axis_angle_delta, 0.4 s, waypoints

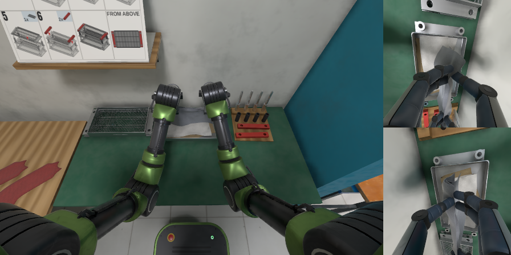R 661 -78 955, 23 -1 -97, -97 1 -23, 0, tips 0 5 142, 12 20 146, -12 21 146. L 642 78 961, 23 0 -97, 97 0 23, 0, tips 0 16 143, 12 4 144, -12 -2 142. Base. Head 0 55. Camera 107 0 1573, 57 0 -82, 0 -100 0

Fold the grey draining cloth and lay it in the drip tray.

right position: 5.7 -0.1 -0.9; rotation: 0.00 -1.00 0.01 2.7; thumb: 0.0 1.5 -0.9; index: 0.0 -1.6 -0.6; middle: 0.0 -1.3 -0.5
left position: 5.8 0.0 -0.7; rotation: -0.16 -0.99 0.00 2.8; thumb: 0.0 -1.6 -0.7; index: 0.0 1.3 -0.6; middle: 0.0 0.6 -0.3
base: 0.0 0.0 0.0
